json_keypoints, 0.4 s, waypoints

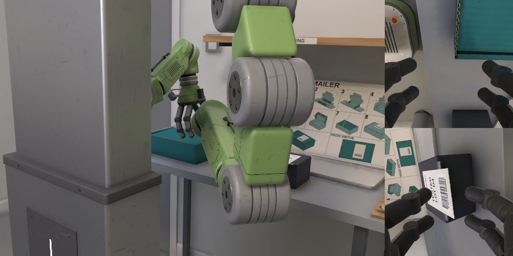R 451 -54 898, 84 -15 -52, -51 9 -86, 36, tips 18 -26 147, 18 26 147, -18 27 147, -18 -26 146. L 497 224 918, 0 -21 -98, 100 0 0, 72, tips 18 44 147, 18 -44 147, -18 -44 147, -18 44 147. Base. Camera -494 -529 1211, 77 60 -22, 62 -79 2
{"right": {"points": [350.3, -35.2, 960.0, 465.7, -56.2, 922.3, 437.2, -51.1, 874.0], "thumb": [18.4, -26.3, 146.7], "index": [18.4, 26.0, 146.8], "middle": [-18.4, 26.6, 146.8], "ring": [-18.4, -26.5, 146.5]}, "left": {"points": [497.6, 248.9, 1035.5, 543.5, 224.1, 918.0, 451.2, 224.2, 918.2], "thumb": [18.2, 44.4, 146.8], "index": [18.4, -44.0, 146.8], "middle": [-18.4, -44.0, 146.7], "ring": [-18.4, 44.1, 146.6]}, "base": [0.0, 0.0, 0.000]}

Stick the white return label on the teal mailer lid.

{"right": {"points": [388.5, -41.6, 938.5, 504.6, -62.6, 902.7, 476.8, -57.8, 854.1], "thumb": [18.4, -26.5, 146.8], "index": [18.4, 26.3, 146.9], "middle": [-18.4, 26.9, 146.9], "ring": [-18.4, -26.7, 146.5]}, "left": {"points": [498.3, 249.5, 1034.9, 544.5, 224.6, 917.4, 451.7, 224.7, 917.6], "thumb": [18.2, 44.7, 146.9], "index": [18.4, -44.7, 147.2], "middle": [-18.4, -44.0, 147.1], "ring": [-18.4, 44.2, 147.0]}, "base": [0.0, 0.1, 0.000]}
